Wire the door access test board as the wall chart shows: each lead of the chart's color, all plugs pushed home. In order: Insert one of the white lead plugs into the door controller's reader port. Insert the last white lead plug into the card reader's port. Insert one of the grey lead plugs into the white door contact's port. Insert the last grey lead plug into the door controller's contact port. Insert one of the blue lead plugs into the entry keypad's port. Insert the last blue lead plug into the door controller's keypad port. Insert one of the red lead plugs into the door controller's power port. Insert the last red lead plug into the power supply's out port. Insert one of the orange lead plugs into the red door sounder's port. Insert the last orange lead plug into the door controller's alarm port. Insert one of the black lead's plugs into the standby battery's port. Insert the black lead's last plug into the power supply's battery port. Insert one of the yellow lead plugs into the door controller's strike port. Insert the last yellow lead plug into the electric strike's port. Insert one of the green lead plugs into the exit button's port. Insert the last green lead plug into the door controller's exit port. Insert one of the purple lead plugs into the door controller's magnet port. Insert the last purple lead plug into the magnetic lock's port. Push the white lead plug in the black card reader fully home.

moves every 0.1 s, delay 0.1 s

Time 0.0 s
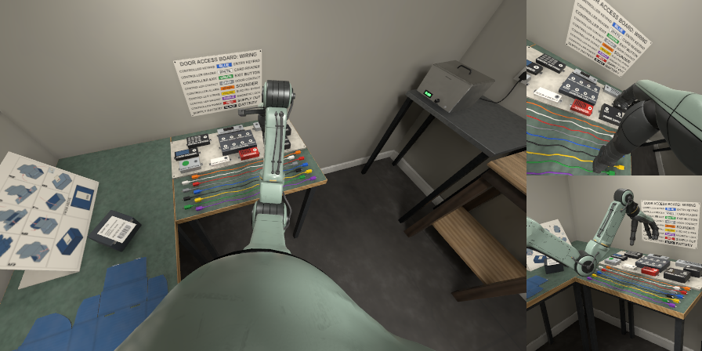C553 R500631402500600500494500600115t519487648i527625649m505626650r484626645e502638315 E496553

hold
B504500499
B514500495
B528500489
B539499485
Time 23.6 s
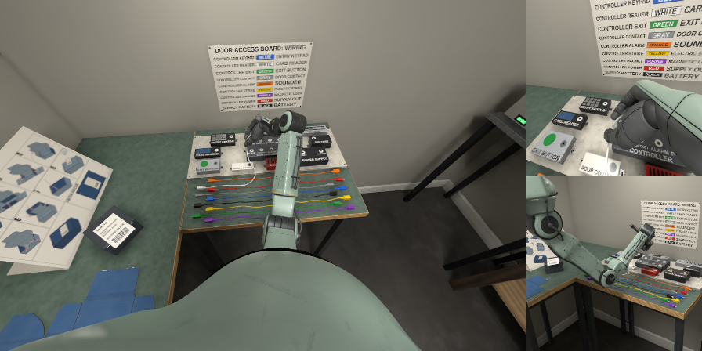C553 R476648403438578495496503600011t519535649i521578650m508552589r487548580e507648302 E514553

R461504463499500500500
R461504463499501500500
R462504463
R462504463500500500500
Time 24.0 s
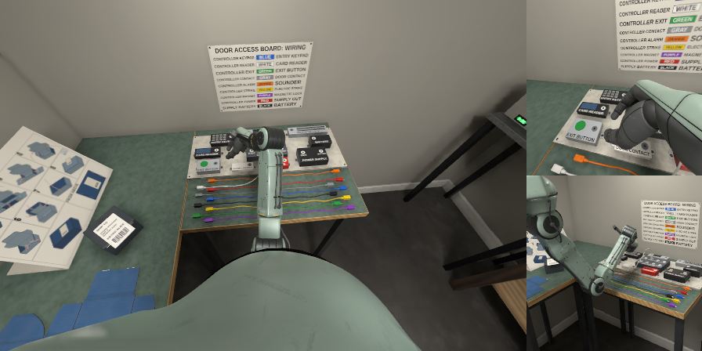C553 R461649389438579496498503600011t519535649i521578650m508552589r487548580e501655292 E514553

R462506464500500500500
R463509464499501500500
R468517469
R476529478
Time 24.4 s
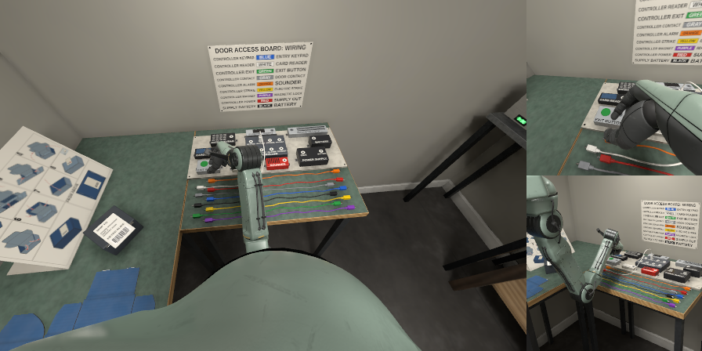C553 R445653373439579497500503600011t519535649i521578650m508552589r487548580e495661279 E514553

R484534488500500500500
R491531495
R496522498
R498512499
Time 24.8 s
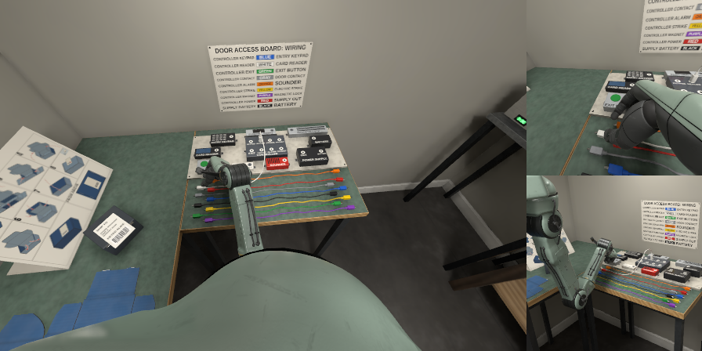C553 R439667368439579497500504600011t519535649i521578650m508552589r487548580e494664266 E514553

hold
R500500500
R500500500
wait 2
R495508499499499500500t500501500i500499500
R489515498499498500500t500505499i500495499m500500499r500500499
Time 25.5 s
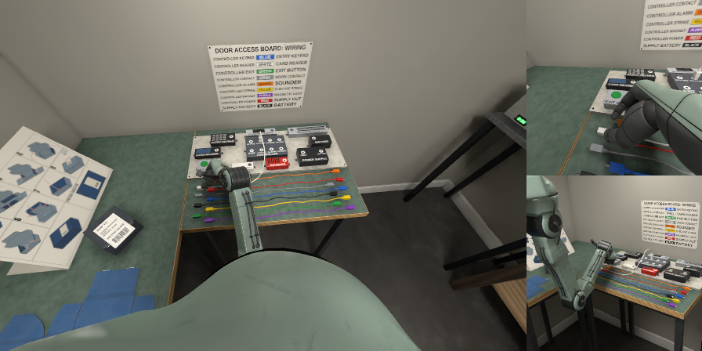C553 R438668368439579497500503600011t519535649i521578650m508552589r487548580e494665266 E514553

R490517498t500501500i500499500m500501500r499500500
R493515499500499500500t500502500i500498500r500500499
R496512499t501505499i501495499m500500498r500500498
R498509500t500499500i500499500m500500501r501500500
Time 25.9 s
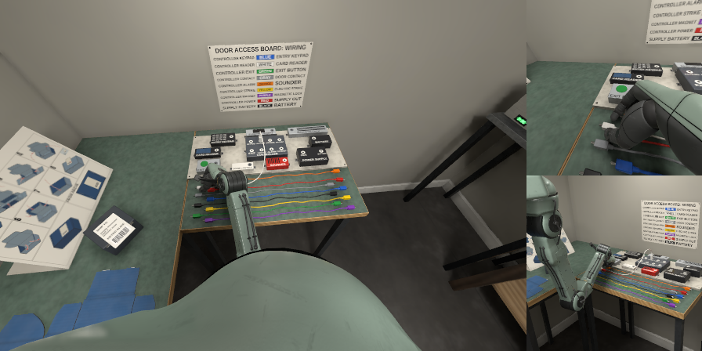C553 R434675368439579495497505600008t520537648i521576650m508553589r486548579e494665264 E514553

Ri500501500m500500501r500500501
Rt499496501i499504501
Ri499504501
Rt499496501i499505501
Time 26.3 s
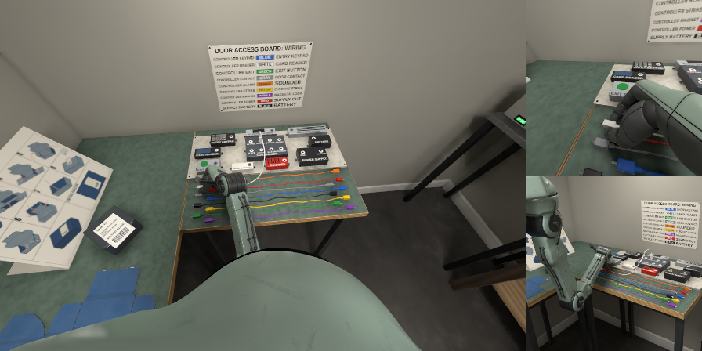C553 R434676368439579495497504600006t520538648i521573649m508553590r486548580e494665264 E514553

Rt499499501i499503501
Rt499503501i500499501
Rt499504500
R499504500t499505500i500497501
Rt499507499i500495500
Rt499504500i500495500
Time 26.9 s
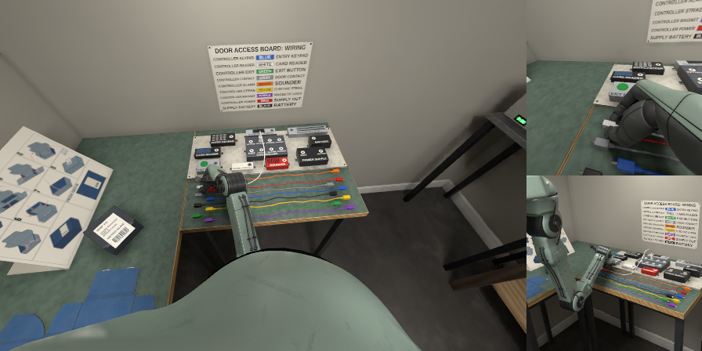C553 R434676368439579495498504600002t520540649i522572651m508553590r486548580e494665264 E514553

Rt500507498i501493498m500500499r500500499
Rt501514495i502487495m500500496r500500496
Rt501520492i503481492
Rm500500496r500500496
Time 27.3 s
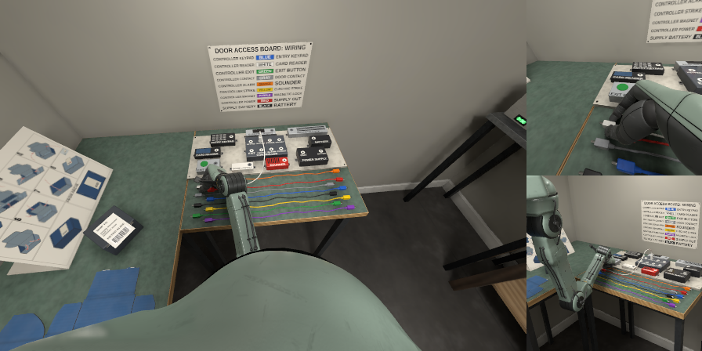C553 R434676368439579495498504600000t521542649i522570650m508553587r486549577e494665264 E514553

Rt501520493i503481493m500500496r500500497
R500504499r500500497
Rm500500496r500501497
hold
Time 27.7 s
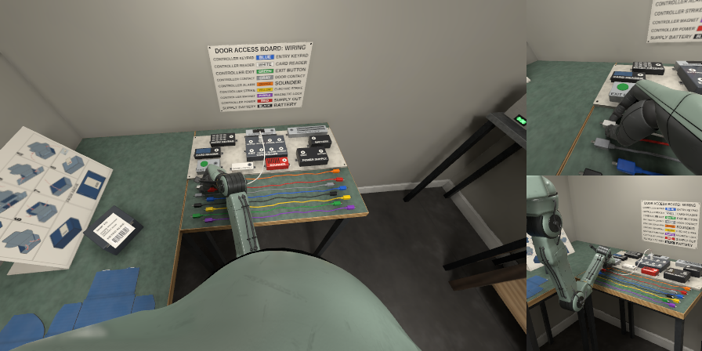C553 R434676368439579496498504600000t520543648i521570650m508553583r487549573e494665263 E514553

R500503499m500500496r500501497
R500498499
R499492499m500500497r500501497
R499486500t502516495i503483494m500501497
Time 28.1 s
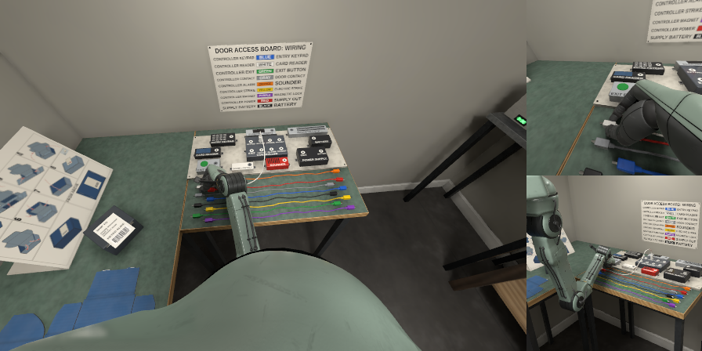C553 R434676367439579495498504600000t520543648i521570650m508553579r486550570e494665263 E514553

R500486500t502510497i502489496r500501498
R501491500t501508498i501491497m500501498r500501498
Rt501509498r500501499
R500499501
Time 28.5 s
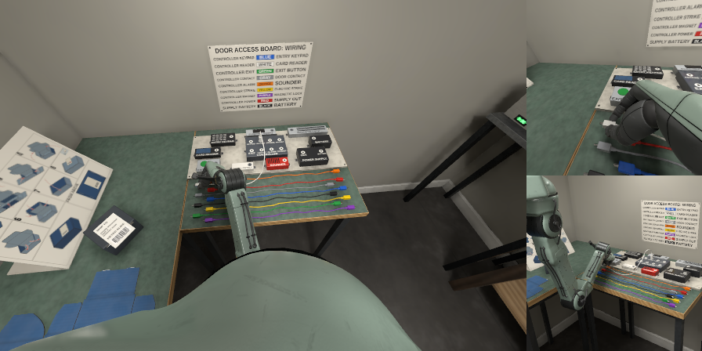C553 R434671367439579495498504600001t520542649i521570650m508554576r486551567e493665265 E514553

hold
hold
hold
R500485500501500499500
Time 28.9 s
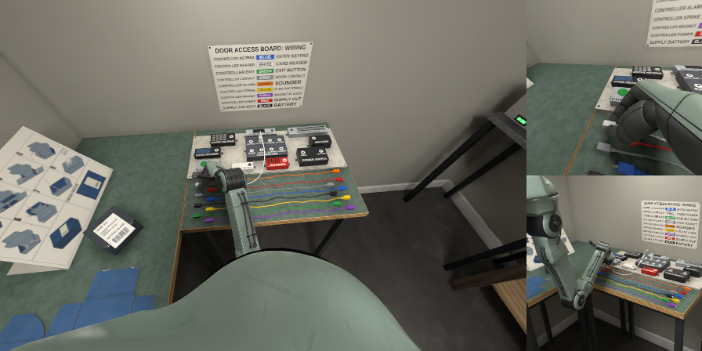C553 R434671368439579495498505600001t520542649i521570650m508554576r486552567e493665266 E514553

R500471501501500497500
R499469502501499491500t502512497i502489497
R498473504502498485500t502514496i502487496
R497475508502498482500t502515495i502485495
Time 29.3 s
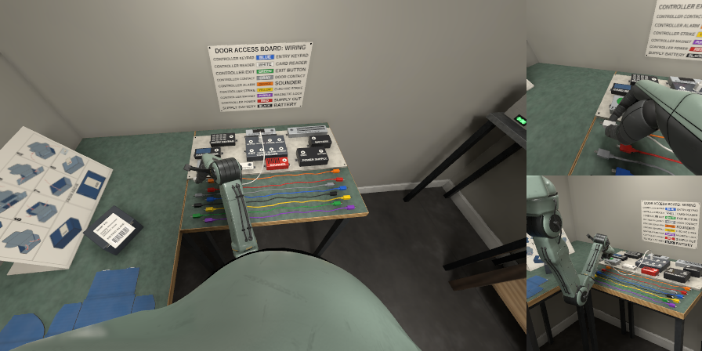C553 R434660368447585496497503600001t520543649i521571650m508554576r486552567e491663271 E514553

R498477512502498481500t502516495i503482494
R499483517503498481500t502518494i503481493
R500488521503498481500t503519493i504480492
R500491522503498481500
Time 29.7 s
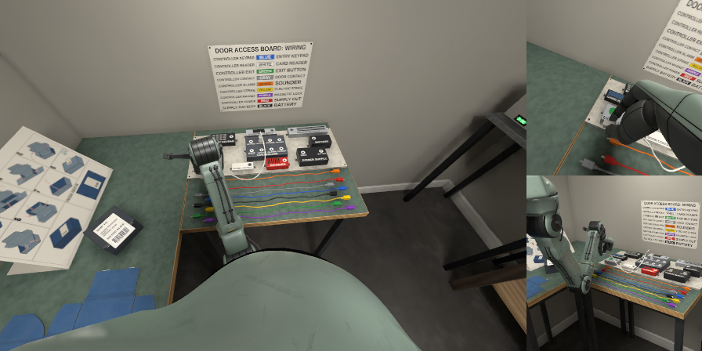C553 R434652375473596499495500600000t520543649i521570650m508554575r486552567e482657285 E514553

R500492523503498481500
R500494524503498481500
R500496524503498482500
R501497524503498482500
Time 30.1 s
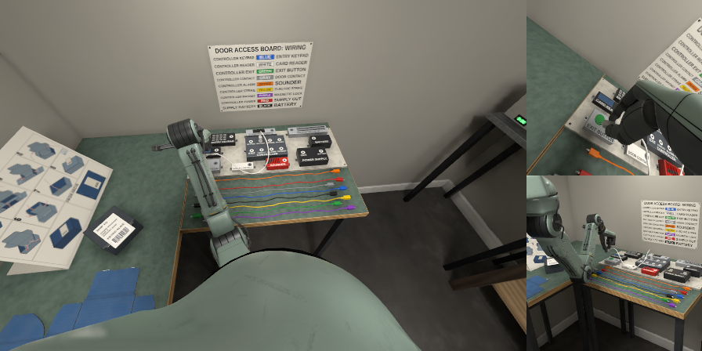C553 R436649387505600502491498600000t520543649i523570650m508554575r486552567e471647297 E514553

R500497524504498482500
R500498524504498481500
R500499523504498481500
R501499523504498482500
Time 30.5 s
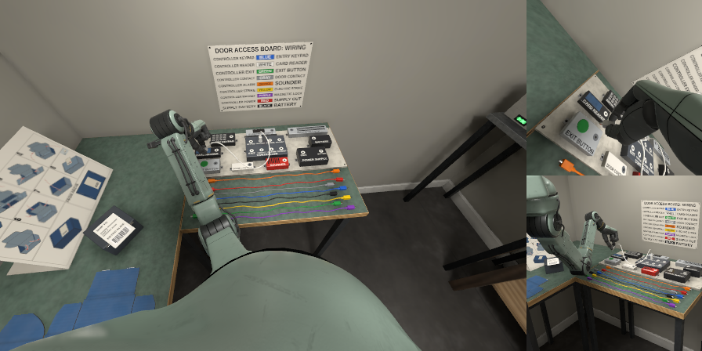C553 R438648397533594506488498599000t520543649i523570650m508554575r486552567e464640303 E514553

R501499524504498482500
R501501524504498482500
R501503524504498481500
R500507523504498481500
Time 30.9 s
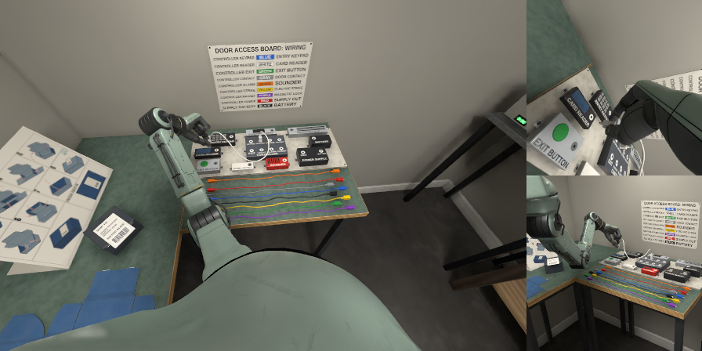C553 R440647408557581511485497599000t520543649i523570650m508554575r486552567e458633307 E514553

R500511520503497482500
R500520514503497484500
R499526508503498487500
R500527503502499493500t504519494i502481493
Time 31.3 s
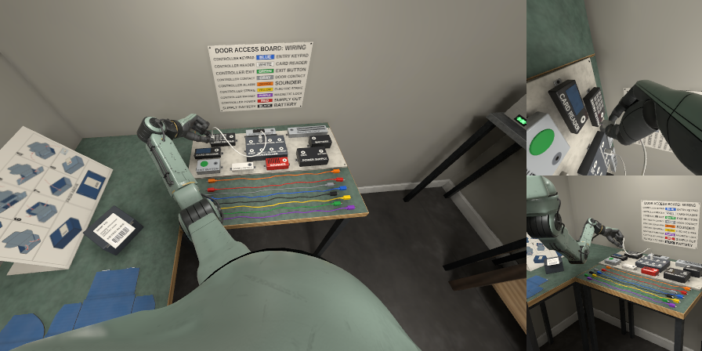C553 R440652415574566515482499598000t520543649i523570650m508554575r486552567e455630308 E514553

R500523501501499498500
R501516500t504516495i501484494
R501508500t503511497i500489496
Rt502509497i500491497
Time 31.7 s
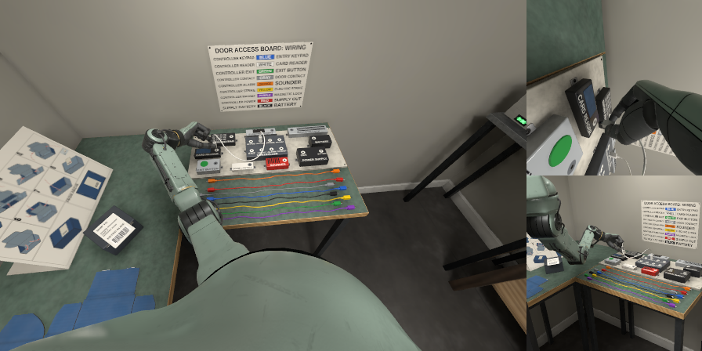C553 R440660415577562516481498598000t521543649i522570650m508554575r486552567e454631307 E514553

hold
hold
hold
hold
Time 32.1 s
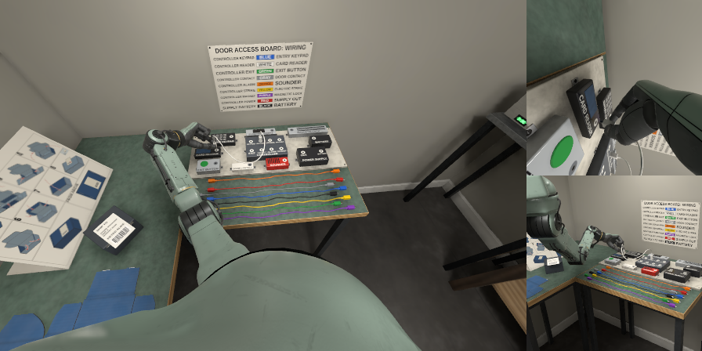C553 R440661415576562516481498598001t522542649i521570650m508554575r486552567e454631307 E514553

hold
hold
R500504500497500498500
R500507500494500496500
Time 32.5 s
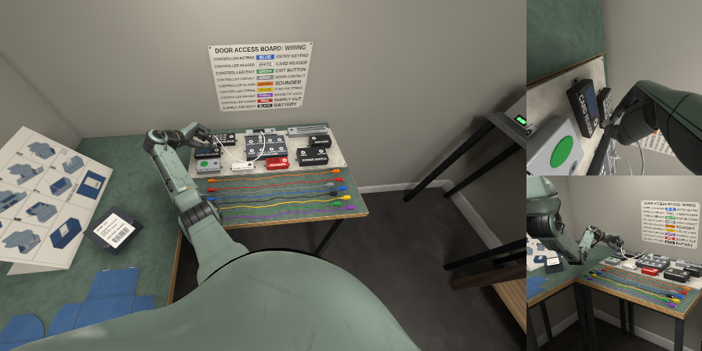C553 R440661415577562516481499598001t522542649i521570650m508554575r486552567e454631307 E514553

R500507500t500509497
R500506500
R501505500
R501505499
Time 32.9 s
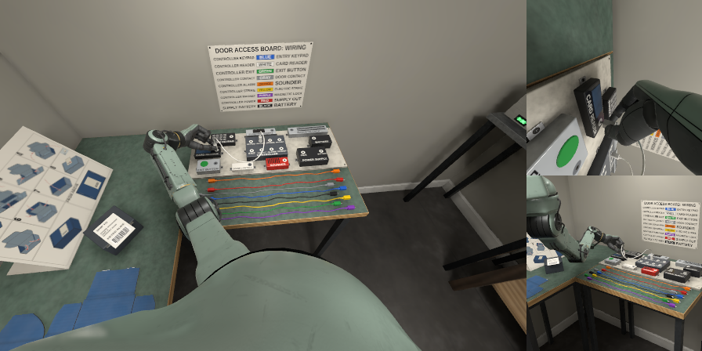C553 R440664415579560513481504598001t521542649i521570650m508554575r486552567e453629308 E514553

R501505499499500500500t501511497i502488496
R502505499t501513497i502486496
Rt502515496i503485495
Rt502516495i503483494
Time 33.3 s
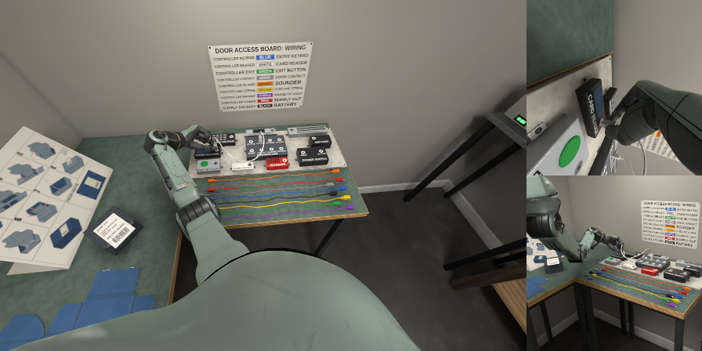C553 R441664415579560513481504598000t520543649i521571650m508554575r486552567e453629309 E514553

Rt503518494i504480493
Ri503479492
hold
Ri503480493
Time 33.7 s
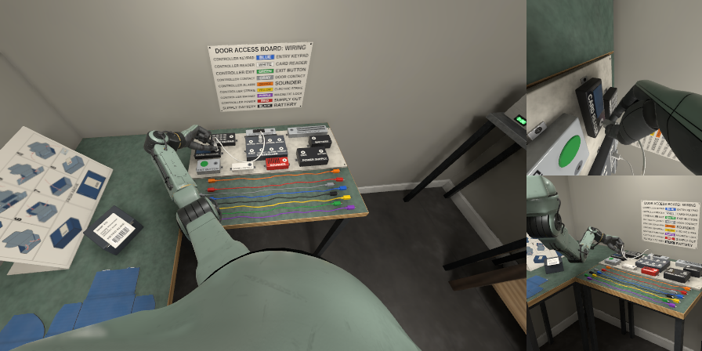C553 R441664415579560513481504598000t521543649i521570650m508554575r486552567e453629308 E514553

R501504499
Rt503524491i505474489
R502505499t503525490i505473488
R502506499
